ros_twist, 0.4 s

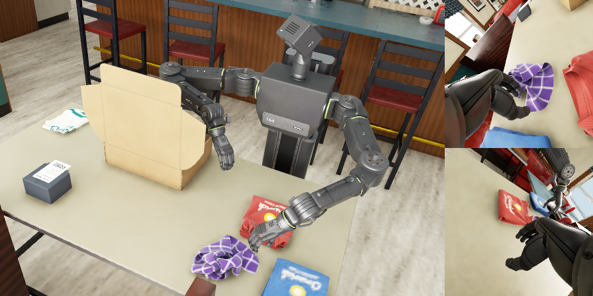R 350 -157 122, 0 0 -100, 53 85 0, 45, tips 13 11 105, 17 68 106, 4 68 105, -10 69 102, -23 70 91. L 636 100 89, 1 -2 -100, -48 88 -2, 30, tips 13 -19 104, 18 -62 105, 3 -62 105, -11 -61 102, -23 -63 92. Base. Camera 1476 245 1031, -77 -28 -58, -41 91 9

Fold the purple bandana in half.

right_twist: {linear: {x: 0.000, y: 0.000, z: 0.000}, angular: {x: 0.00, y: 0.00, z: 0.00}}
right_gripper: {position: 0.045}
right_thumb: {thumb_x: 0.000, thumb_y: 0.000, thumb_z: 0.000}
right_index: {index_x: 0.000, index_y: 0.000, index_z: 0.000}
right_middle: {middle_x: 0.000, middle_y: 0.000, middle_z: 0.000}
right_ring: {ring_x: 0.000, ring_y: 0.000, ring_z: 0.000}
right_little: {little_x: 0.000, little_y: 0.000, little_z: 0.000}
left_twist: {linear: {x: 0.041, y: -0.010, z: -0.057}, angular: {x: 0.00, y: 0.00, z: -0.02}}
left_gripper: {position: 0.029}
left_thumb: {thumb_x: 0.000, thumb_y: 0.003, thumb_z: 0.000}
left_index: {index_x: 0.000, index_y: 0.000, index_z: 0.000}
left_middle: {middle_x: 0.000, middle_y: 0.002, middle_z: 0.000}
left_ring: {ring_x: 0.000, ring_y: 0.000, ring_z: 0.000}
left_little: {little_x: 0.000, little_y: 0.000, little_z: 0.000}
cmd_vel: {linear: {x: 0.000, y: 0.000}, angular: {z: 0.000}}
